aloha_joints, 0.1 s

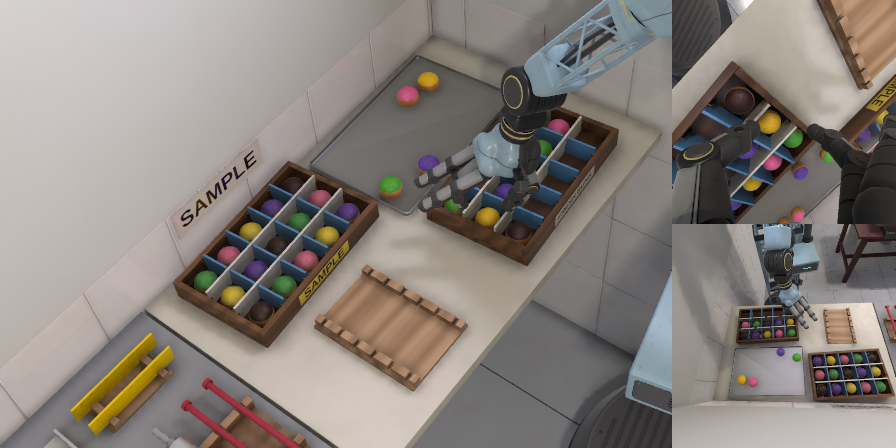R joints -12 7 -22 138 32 27 -71, 522 -17 105, 24 16 -96, 79 54 29, 63, tips 0 -45 176, 30 125 157, 0 42 178, -30 123 159. Torso joints 438. Base. Camera 39 1065 1508, 39 -51 -77, -87 -48 -13
[-0.213, 0.117, -0.387, 2.409, 0.562, 0.475, -1.245, 0.42, 0.000, -0.045, 0.176, 0.030, 0.125, 0.157, 0.000, 0.042, 0.178, -0.030, 0.123, 0.159, 0.438, 0.000, 0.000, 0.000]

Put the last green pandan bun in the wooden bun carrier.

[-0.311, 0.189, -0.462, 2.298, 0.467, 0.513, -0.981, 0.42, 0.000, -0.044, 0.175, 0.030, 0.125, 0.157, 0.000, 0.042, 0.178, -0.030, 0.125, 0.156, 0.437, 0.000, 0.000, 0.000]
